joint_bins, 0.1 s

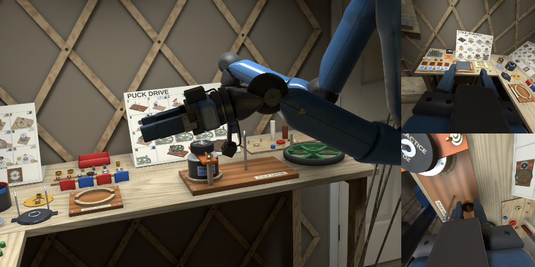R joints 12 18 94 0 -112 -41, 529 -310 153, 0 -1 -100, 49 -87 1, 27. L joints 25 -17 137 0 -42 0, 482 402 344, 89 41 -20, 42 -91 0, 56. Torso joints 796. Base. Camera 135 1076 531, 33 -91 -26, -94 -33 -7

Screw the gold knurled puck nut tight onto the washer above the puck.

119 133 122 129 128 134 3 128 128 128 128 128 128 152 128 128 128 128
